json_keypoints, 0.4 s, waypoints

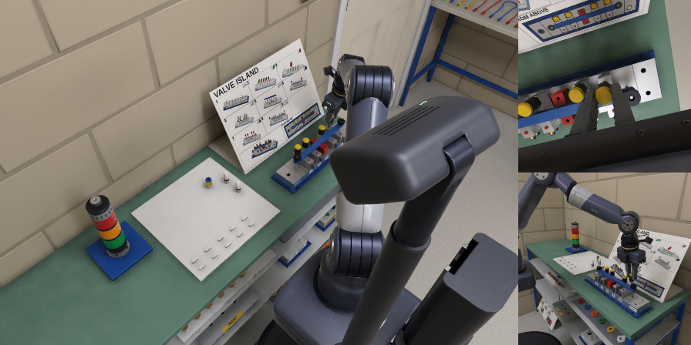R 461 -437 921, 17 0 -99, 2 -100 1, 20. Base. Camera -132 506 1904, 46 -46 -76, -71 -71 0
{"arm": {"points": [440.7, -436.0, 1039.3, 460.5, -416.3, 920.9, 461.3, -456.7, 921.2]}, "base": [0.0, 0.0, 0.000]}

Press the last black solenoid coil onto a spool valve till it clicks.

{"arm": {"points": [441.9, -435.7, 1036.5, 461.9, -426.2, 918.2, 462.3, -446.2, 918.3]}, "base": [0.1, -0.1, 0.000]}
